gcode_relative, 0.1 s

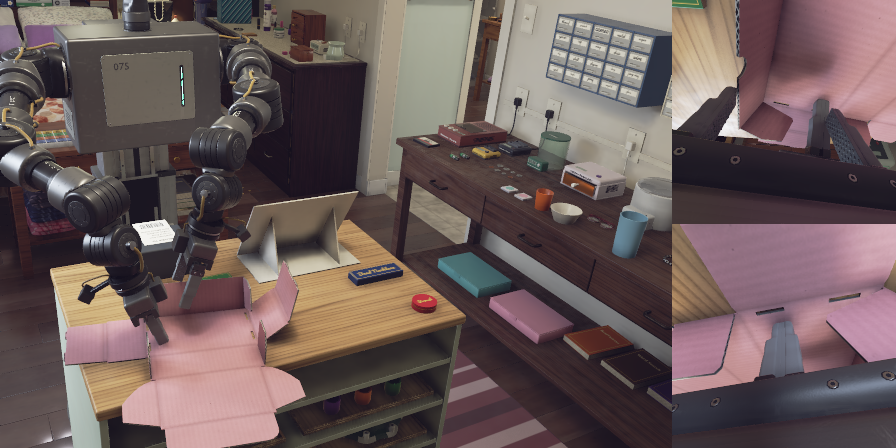R 669 -171 17, 9 34 -93, -98 18 -3, 0. L 613 -111 78, -4 -33 -94, 98 -18 2, 97. Base. Camera 1722 -447 771, -77 47 -43, 49 87 7

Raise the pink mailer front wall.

T1 G91 G1 X0.0 Y0.0 Z0.0 A0.0 B0.0 C0.0 S0.5
T2 G91 G1 X2.6 Y-0.7 Z-0.5 A0.0 B0.0 C0.0 S95.6
